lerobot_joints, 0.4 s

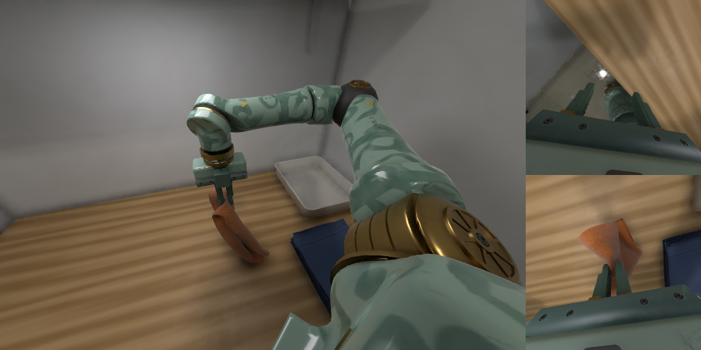R joints 127 65 -112 119 -113 106 -123, 430 -306 984, -1 -1 -100, -62 -79 2, 10. L joints 118 58 -110 124 118 -93 92, 439 243 939, 9 -1 -100, -2 -100 1, 67. Torso joints 266. Base. Head -54 36. Camera 147 -71 1317, 47 -66 -58, -81 -58 0
{"right_j1.pos": 126.9, "right_j2.pos": 64.9, "right_j3.pos": -111.8, "right_j4.pos": 119.4, "right_j5.pos": -113.2, "right_j6.pos": 106.0, "right_j7.pos": -123.3, "right_grip.pos": 9, "left_j1.pos": 118.0, "left_j2.pos": 57.6, "left_j3.pos": -110.0, "left_j4.pos": 124.0, "left_j5.pos": 118.1, "left_j6.pos": -92.8, "left_j7.pos": 92.1, "left_grip.pos": 61, "t1.pos": 266.0, "forward.pos": 0.0, "left.pos": 0.0, "turn_left.pos": 0.0, "pan.pos": -54.4, "tilt.pos": 35.5}

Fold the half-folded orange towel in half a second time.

{"right_j1.pos": 131.0, "right_j2.pos": 76.9, "right_j3.pos": -109.2, "right_j4.pos": 124.0, "right_j5.pos": -111.7, "right_j6.pos": 105.8, "right_j7.pos": -128.7, "right_grip.pos": 5, "left_j1.pos": 118.0, "left_j2.pos": 57.5, "left_j3.pos": -110.0, "left_j4.pos": 124.0, "left_j5.pos": 118.1, "left_j6.pos": -92.8, "left_j7.pos": 92.2, "left_grip.pos": 61, "t1.pos": 265.9, "forward.pos": 0.0, "left.pos": -0.2, "turn_left.pos": 0.0, "pan.pos": -54.4, "tilt.pos": 35.5}
